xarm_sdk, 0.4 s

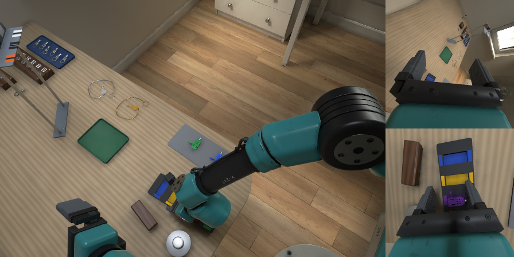R 685 101 47, 60 7 -80, 11 -99 0, 60. L 712 306 416, 90 4 -44, 34 -70 63, 94. Camera 487 226 878, 33 -38 -87, -81 -58 -5
right.set_servo_cartesian([685.4, 100.6, 46.7, -180.0, -36.8, 6.4])
right.set_gripper_position(543)
left.set_servo_cartesian([712.0, 305.6, 415.6, 125.0, -39.9, 68.6])
left.set_gripper_position(850)

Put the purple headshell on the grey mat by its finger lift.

right.set_servo_cartesian([688.0, 102.3, 38.9, -179.9, -36.5, 6.8])
right.set_gripper_position(181)
